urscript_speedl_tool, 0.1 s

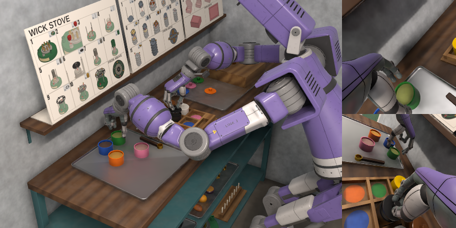R 21 846 1507, 0 100 0, -96 0 -29, 7, tips 15 35 124, 24 58 125, 7 57 125, -10 42 56. L -196 866 1355, 0 100 0, 63 0 -78, 62, tips 15 -8 125, 24 -85 126, 6 -86 126, -10 -40 66. Base. Camera 924, 0 51 86, 100 -1 0

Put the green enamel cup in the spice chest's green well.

speedl(in_tool([0.001, 0.001, 0.053, 0.00, 0.00, 0.00]), a=5) # right
rq_move(255) # right
set_thumb([0.000, 0.000, 0.000]) # right
set_index([0.000, 0.000, 0.000]) # right
set_middle([0.000, 0.000, 0.000]) # right
set_ring([0.000, 0.000, 0.000]) # right
speedl(in_tool([-0.002, 0.001, 0.048, 0.00, 0.00, 0.00]), a=5) # left
rq_move(89) # left
set_thumb([0.000, 0.000, 0.000]) # left
set_index([0.000, 0.000, 0.000]) # left
set_middle([0.000, 0.000, 0.000]) # left
set_ring([0.000, 0.000, 0.000]) # left
set_base([0.000, 0.000, 0.00])
